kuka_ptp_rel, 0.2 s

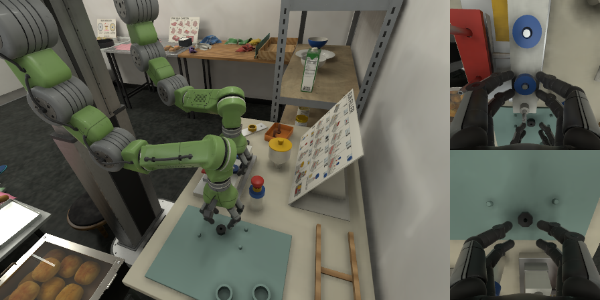R joints -4 8 16 82 131 133 -47, 509 -168 58, 0 0 -100, -100 -3 0, 40, tips 18 -28 147, 18 28 147, -18 27 146, -18 -27 146. L joints -25 -1 43 64 131 133 -24, 480 15 94, 0 0 -100, 100 0 0, 35, tips 18 25 146, 18 -26 146, -18 -26 146, -18 28 146. Torso joints 786. Camera 682 -530 633, -31 72 -62, 93 35 -5

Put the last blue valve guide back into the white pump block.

R: GRIP(39.7)
L: PTP_REL {A1 -0.03, A2 -0.29, A3 0.96, A4 -0.03, A5 -0.77, A6 1.13, A7 -0.74}
L: GRIP(23.9)
L: SET_index({index_x 0.0, index_y -3.2, index_z 1.0})
L: SET_middle({middle_x 0.0, middle_y -3.4, middle_z 1.0})
L: SET_ring({ring_x 0.0, ring_y 3.9, ring_z 1.1})
